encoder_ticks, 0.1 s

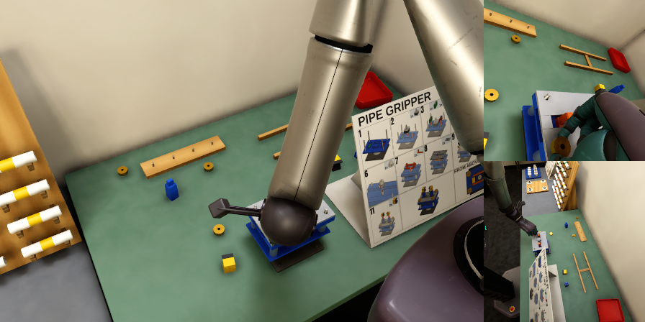R joints -6 54 33 129 80 -62 -10, 376 100 127, 1 1 -100, 67 -74 0, 9, tips 14 29 124, 16 62 125, 7 43 66, -10 40 59, -21 40 53. Torso joints 826. Camera 64 432 807, 53 -43 -73, -63 -78 0
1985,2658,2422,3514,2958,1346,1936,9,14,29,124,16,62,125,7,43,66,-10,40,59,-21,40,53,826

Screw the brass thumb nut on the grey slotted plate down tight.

1999,2697,2463,3368,3290,1263,2031,0,17,47,118,18,47,120,7,44,64,-10,41,57,-21,41,52,825
